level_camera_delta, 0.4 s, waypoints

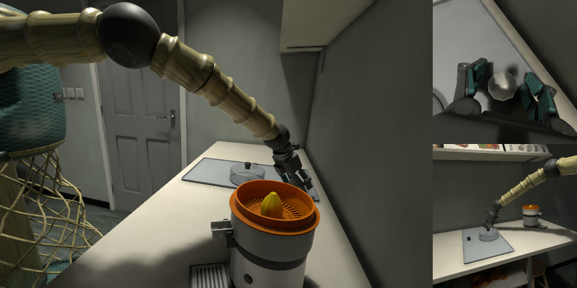R 314 333 670, 50 84 22, 39 1 -92, 78. Base. Camera 1233, 1 26 96, 100 -2 0

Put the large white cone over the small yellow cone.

R499504500500500500500 B500500500
